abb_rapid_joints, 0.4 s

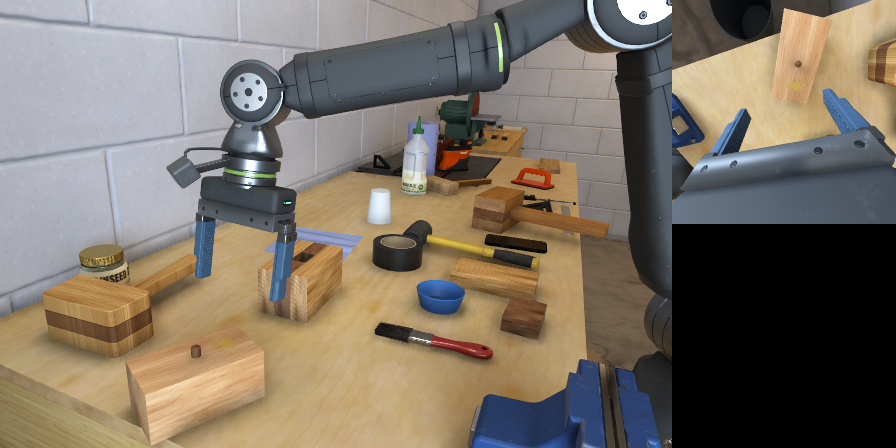R joints -20 31 71 9 73 109, 566 237 1068, 4 17 -99, 100 -2 4, 104. Camera 232 673 1318, 40 -86 -31, -90 -43 3
MoveAbsJ [-20.4,30.5,71.1,8.6,73.1,109.4], vmax, fine, tool0;
g_MoveTo 104.0;

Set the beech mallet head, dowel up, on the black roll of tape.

MoveAbsJ [-21.3,33.5,70.2,8.7,68.6,127.1], vmax, fine, tool0;
